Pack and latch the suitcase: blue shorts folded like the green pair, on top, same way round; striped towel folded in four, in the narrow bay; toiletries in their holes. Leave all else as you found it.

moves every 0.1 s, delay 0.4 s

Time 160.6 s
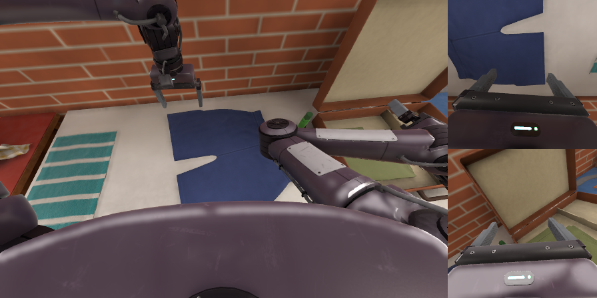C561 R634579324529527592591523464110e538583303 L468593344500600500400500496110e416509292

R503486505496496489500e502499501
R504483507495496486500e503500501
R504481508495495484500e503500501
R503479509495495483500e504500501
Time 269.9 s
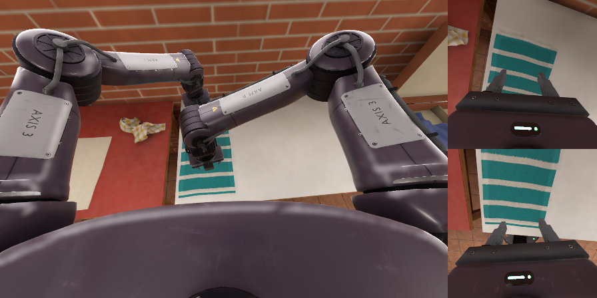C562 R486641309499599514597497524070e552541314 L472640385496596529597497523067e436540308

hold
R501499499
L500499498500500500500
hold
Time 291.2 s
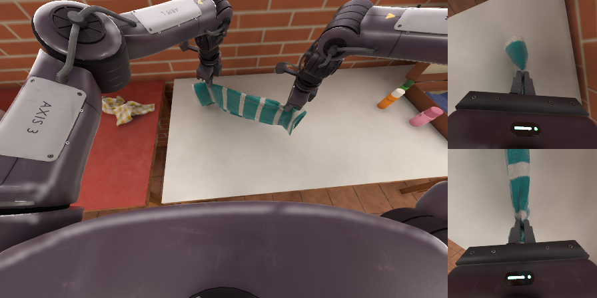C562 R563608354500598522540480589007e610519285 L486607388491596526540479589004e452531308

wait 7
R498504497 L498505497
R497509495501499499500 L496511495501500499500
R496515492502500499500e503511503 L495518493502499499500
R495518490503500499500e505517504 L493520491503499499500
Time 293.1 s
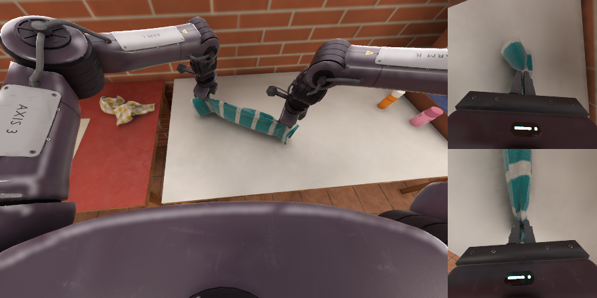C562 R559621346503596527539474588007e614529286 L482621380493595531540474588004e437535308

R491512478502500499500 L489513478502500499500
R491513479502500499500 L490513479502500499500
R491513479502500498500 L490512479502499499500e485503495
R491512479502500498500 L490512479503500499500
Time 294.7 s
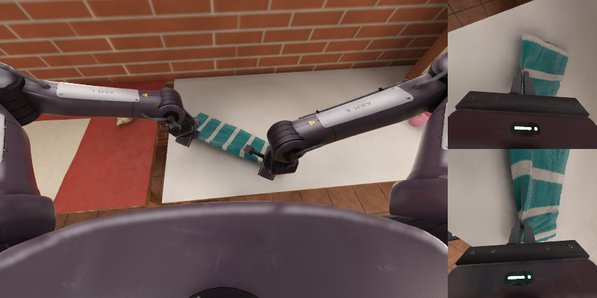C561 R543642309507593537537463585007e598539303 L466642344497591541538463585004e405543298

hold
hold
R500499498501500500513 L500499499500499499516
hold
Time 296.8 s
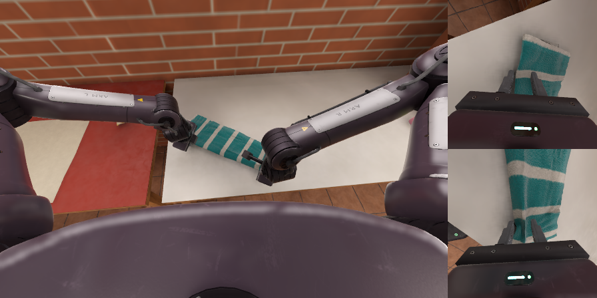C561 R542642307507592538537462585036e596539305 L465642341498591542538462585036e403542297

R495477503496509505500 L493476494495503501500
R494480510495512507505 L489479494494504501506
R493482516495513508500 L487481495494505500500
R492484517496514507504 L485483494494506500503
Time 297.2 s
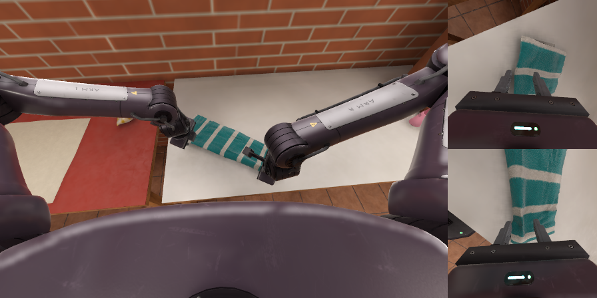C561 R541636306506594535540466585052e597536303 L464636340497592538539466585052e402539295

R492486516496514506500 L486482494495507501500
R492488514496514505500e499494499 L487481495497507502500e492489490
R492489512497515504500e495493502 L489480495499508502500e492489489
R492490511498516504504e490490504 L489480494500509502504e492491488
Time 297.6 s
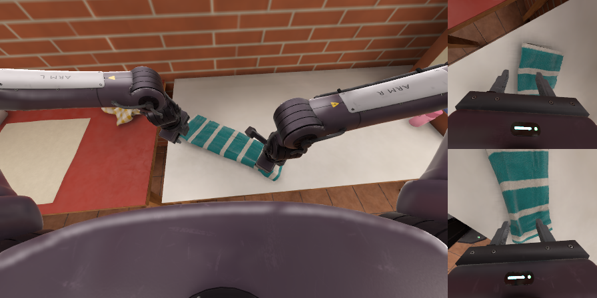C561 R539627311502596527558477578061e604532298 L459627338499595530545473585061e397535291

R491491511498516503500e491490505 L489480494500509503500
R491491510497515503500e489493505 L490479495500509503500
R490492510497515503500e489492505 L491479494500509503500
R490493510497515503504e487489505 L492479494500509502504e494490487
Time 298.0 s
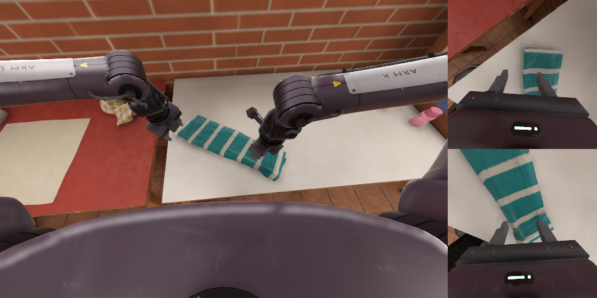C561 R535622317500598522575486564065e604529297 L454619335500596527555478580065e392530285

R491495508498514503500e488493505 L492481494500509502500e496489488
R492496506498512502500 L493483495500507502500e498490491
R493498504498509502500 L496487495500505502500e499492494
R495499503499507501500 L498491496500504501500
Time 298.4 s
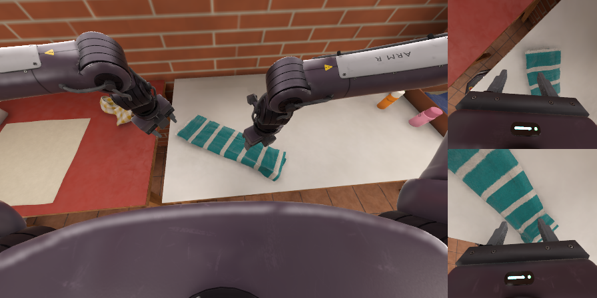C561 R531619322500598517589492545069e599525299 L450610333500596527567480572069e389527279

R498499501500504501500 L499495498500502501500
hold
hold
hold
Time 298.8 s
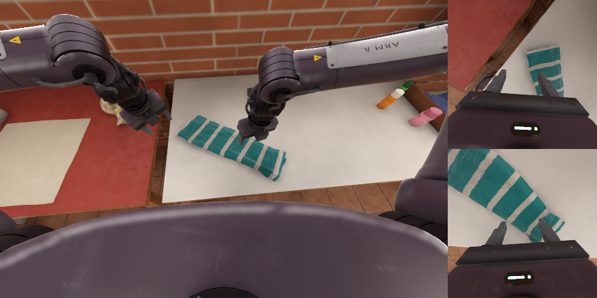C561 R527618325500599514595496529069e595523301 L447604331500596527574482565069e387523274

hold
hold
L501499500
hold
hold
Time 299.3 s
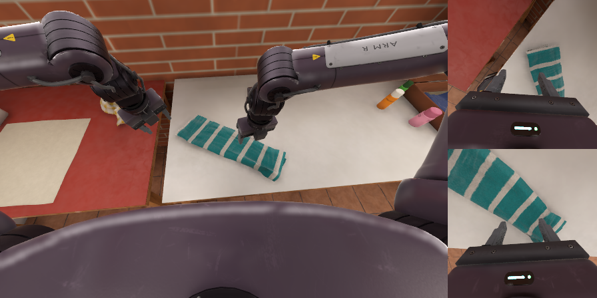C561 R527618325500599514596496527069e595523301 L447603331500596527575482564069e387523273

hold
R497501502499503500500
R493503505499507501500
R489505508499511501500
R486507509498513501500
R486509509497515502500
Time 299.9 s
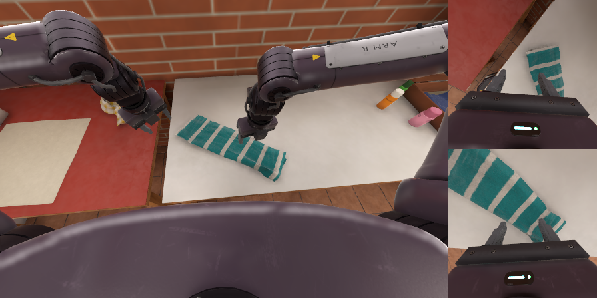C561 R527618325500599514596496527069e595523301 L447603332500596527575482564069e387523273

R487511509497515502503
R488512508498515501500
R489512507498515501500
R490513507498515502500
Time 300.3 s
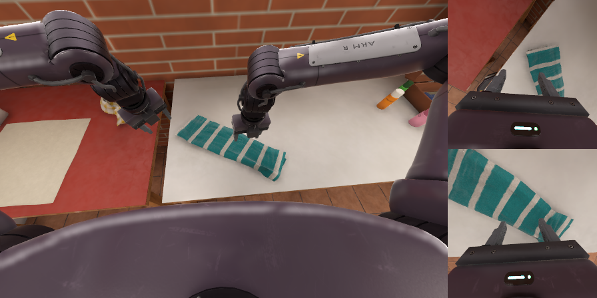C561 R522621329501599511599498510069e588526306 L447603332500596527575483564069e387523273

R491514507498515502500
R492515506498515501500
R492516506497515501500
R493518505497514501500
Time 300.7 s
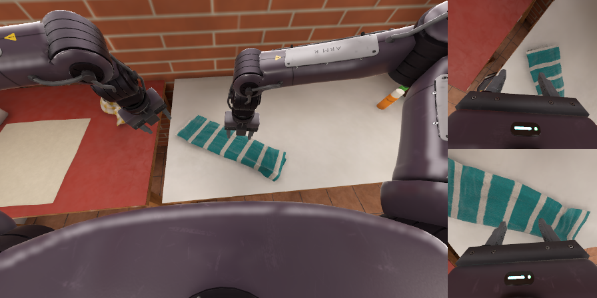C561 R516626333501600507599500487072e581531310 L447603331500596527575482564069e387523273

R496520504498513501500e487514505
R498520502498510500500e490512504
R500519500499505500500e495510502
R501516498
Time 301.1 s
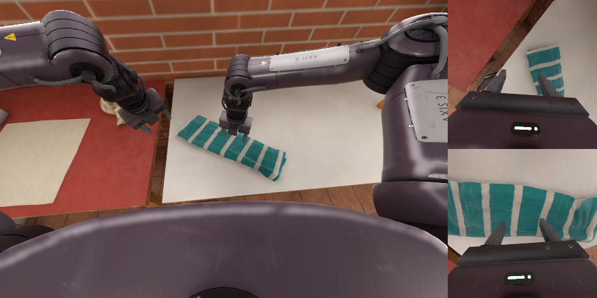C561 R513632336500600503594501467072e577536312 L447603331500596527575482564069e387523273

R501510499
R501504499
R501501499
hold
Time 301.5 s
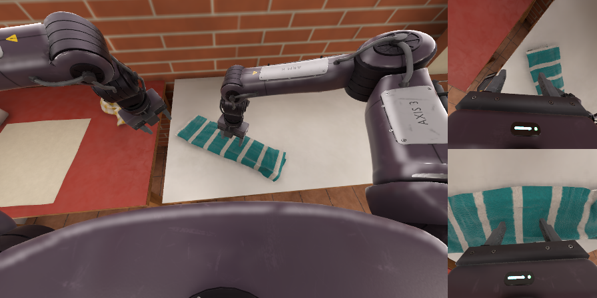C561 R511642337500600500588499453072e574541313 L447602331500596527575483564069e387522273

hold
hold
hold
hold
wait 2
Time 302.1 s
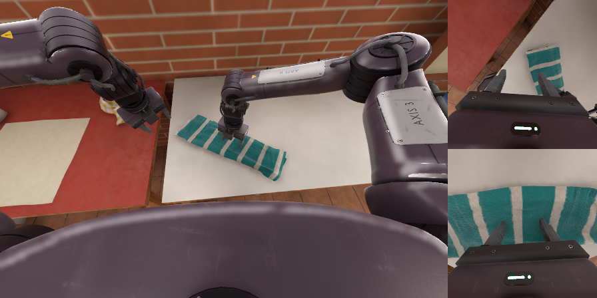C561 R511644337500600500588500453072e573542313 L447602331500596527575482564069e387522273

R501500499
R501501499
R501503499
R501503499
R501503499
hold
R501502499500500500490
R501502499500500500490
R501503499500500500490
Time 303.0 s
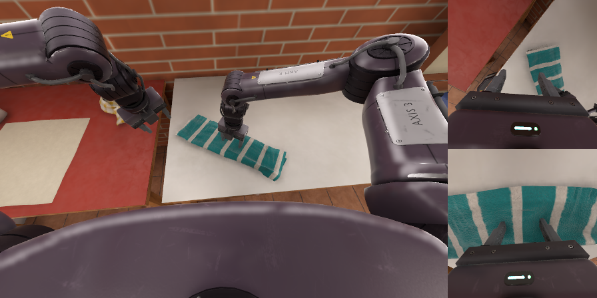C561 R511644338500600500588500453072e573542314 L447602331500596527575482564069e387522273

hold
hold
hold
R502502499500500500495
hold
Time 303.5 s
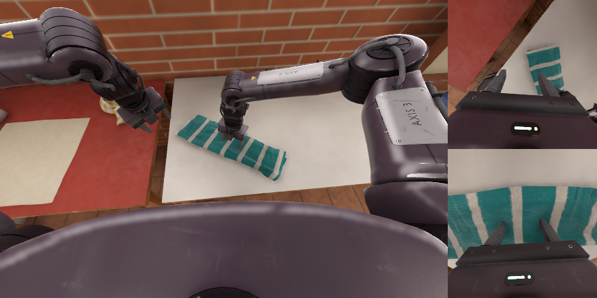C561 R511645338500600500588500453069e573542314 L447602332500596527575482564069e387522273

R501503498
hold
R502503499500500500492
hold
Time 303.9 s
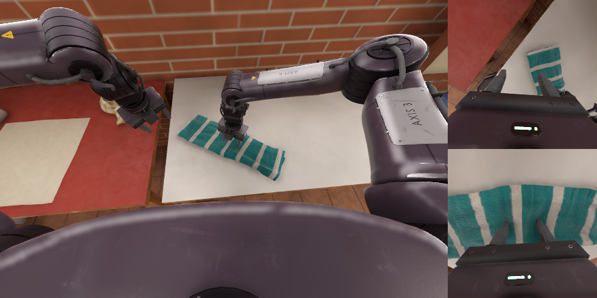C561 R511645338500600500588500453058e573542314 L447602332500596527575482564069e387522273

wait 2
R501502498500500500494
hold
R501503499
hold
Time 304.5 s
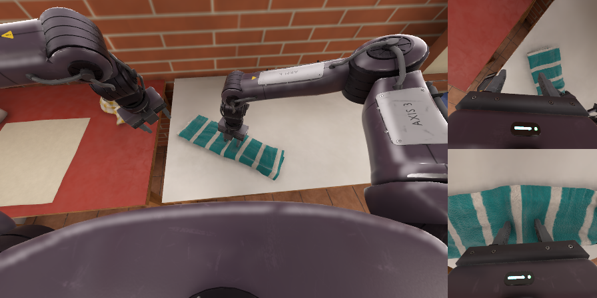C561 R511645338500600500588500453051e573543314 L447602332500596527575482564069e387522273

R501503498500500500492
hold
hold
hold
R501503498500500500494
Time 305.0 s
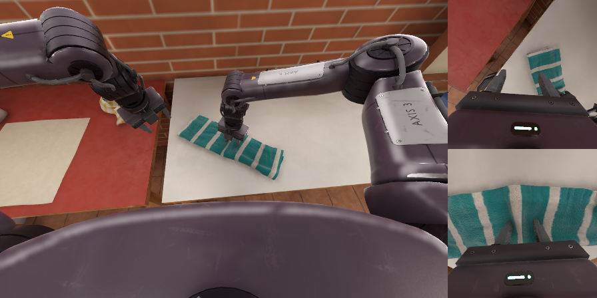C561 R511645338500600500588500453045e573543314 L447602332500596527575482564069e387522273

hold
hold
hold
R502502499499500500492
hold
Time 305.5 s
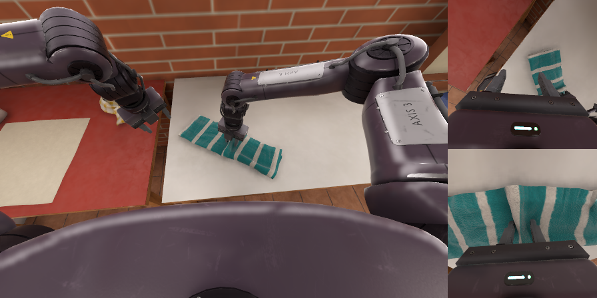C561 R511645338500600500588500453032e573543314 L447602332500596527575482564069e387522273

R501503499
hold
R502503498500500500493
hold
hold
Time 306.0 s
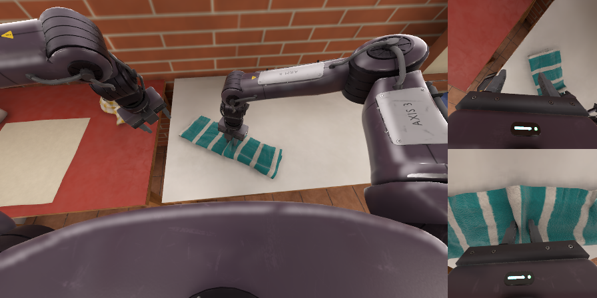C561 R511645338500600500588500453025e573543314 L447602332500596527575482564069e387522273

hold
R502503499500500500492
hold
hold
R502503498500500500493
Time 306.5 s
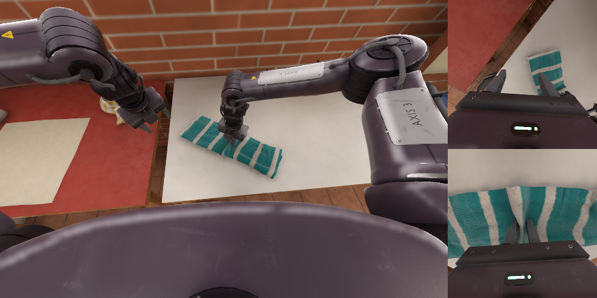C561 R511645338500600500588500453019e574543314 L447602332500596527575482564069e387522273

R502503498500500500494
hold
R501503499500500500495
R501503499500500500495
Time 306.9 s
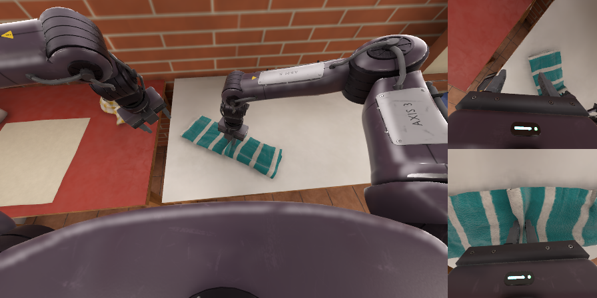C561 R511645338500600500588500453013e574543314 L447602332500596527575482564069e387522273

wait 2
R502502498
hold
R501503499
hold
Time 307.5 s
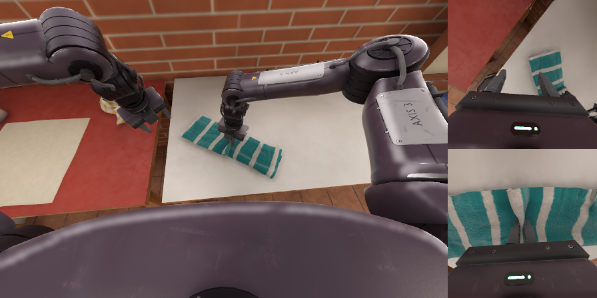C561 R511645338500600500588500453009e574543314 L447602332500596527575482564069e387522273

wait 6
R502501499e498500501 L501498499e501496502
R502497499e498495501 L501494499e501492502
R501491499e498490501 L501488499e501488502
R501484498e498485501 L501482498e501483502
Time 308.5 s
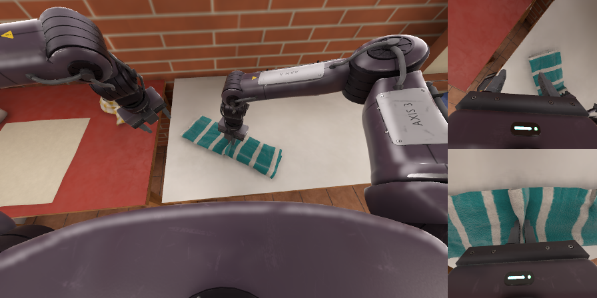C561 R511645338500600500588500453009e574543314 L447602332500596527575482564069e387522273

R501477498e498479500 L501477498e501478502
R501472499e499476500 L501473498e502476501
R501474499e499478500 L501474499e502478501
R501478499e499481500 L501477500e502480502
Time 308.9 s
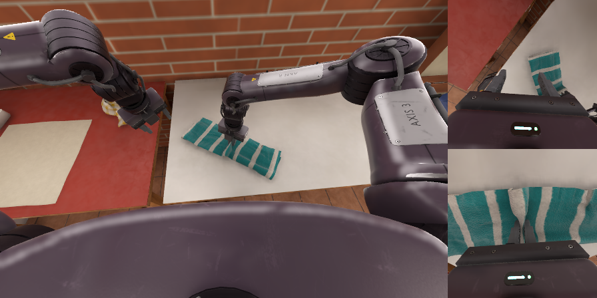C562 R511646337500600500588500453008e573544313 L447603331500596527575482564069e387523273

R501479500e498482500 L501479500e501481502
R500480500e498482501 L501481499e501481502
R500480499e498482501 L501481498e501481502
R501479498e498481500 L501479498e501480502
